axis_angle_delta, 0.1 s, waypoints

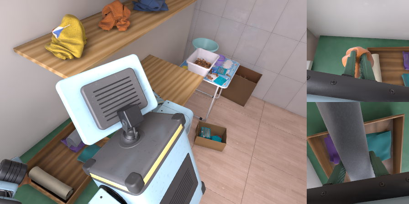R 500 -119 184, -1 0 -100, -100 -9 1, 50. L 491 314 357, 71 0 -70, -12 -98 -13, 11. Base. Camera -135 389 1149, 31 -65 -69, -85 -51 10

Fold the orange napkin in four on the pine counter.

right position: -0.1 0.0 0.0; gripper: 4.4
left position: 0.0 0.0 0.0; rotation: 0.00 0.65 0.76 0.7; gripper: 0.6
base: 0.0 -0.1 0.0
